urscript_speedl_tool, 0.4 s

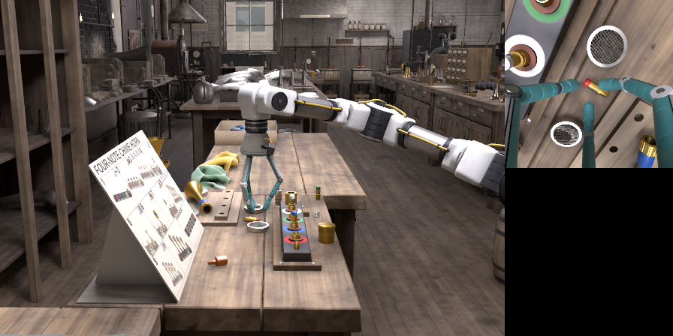R 9 425 1437, 0 100 0, -100 0 6, 30, tips 0 -21 199, 18 11 199, -18 10 200. Base. Camera 471, 0 22 98, 100 1 0

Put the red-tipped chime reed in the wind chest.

speedl(in_tool([0.001, 0.002, 0.010, 0.01, 0.00, 0.00]), a=5)
rq_move(211)
set_thumb([0.000, 0.000, 0.000])
set_index([0.000, 0.000, 0.000])
set_middle([0.000, 0.000, 0.000])
set_base([0.000, 0.000, 0.000])
